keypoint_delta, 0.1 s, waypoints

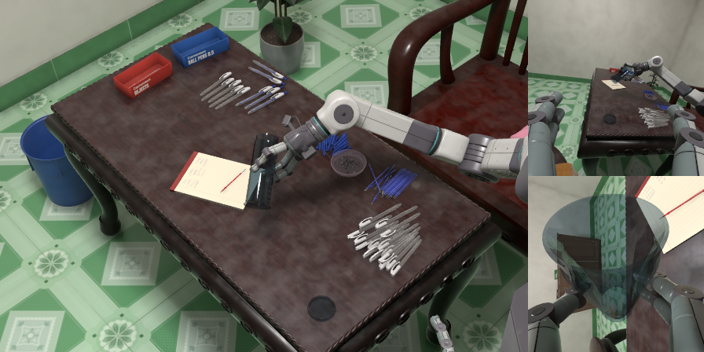R -74 1254 1189, -81 50 -31, 38 85 38, 50, tips 0 -36 145, 12 30 147, -12 32 146. L 180 1156 660, -51 10 86, 85 -13 52, 126, tips 0 75 145, 12 -74 147, -12 -74 147. Camera 1412, -4 73 68, 100 6 0

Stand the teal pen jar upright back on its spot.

R537492498514528501495493512t500517496i500488497m500486497 L500500499501500500500499500
